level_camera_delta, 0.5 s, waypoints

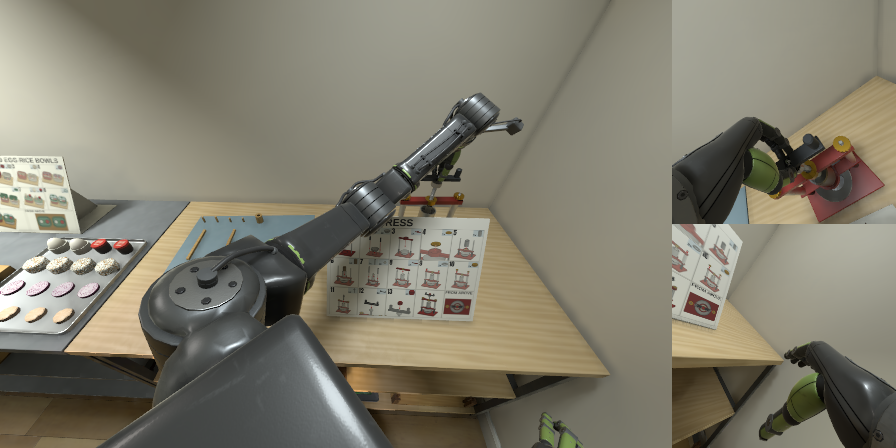R 353 576 27, 46 81 36, 64 -58 50, 96, tips 15 -12 123, 21 106 124, 4 106 125, -13 107 122, -28 104 102. L 305 344 587, 1 100 -1, -5 -1 -100, 17, tips 15 -30 124, 24 -62 125, 7 -62 124, -10 -43 56, -22 -42 51. Base. Head 51 43. Camera 647, 0 68 74, 100 0 0

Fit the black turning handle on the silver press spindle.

R500500500500500500500t500500500i500500500r500500500 L500509500500500499485t501483495i499509497m499508497r500500500l500500500 B500500500 E499500
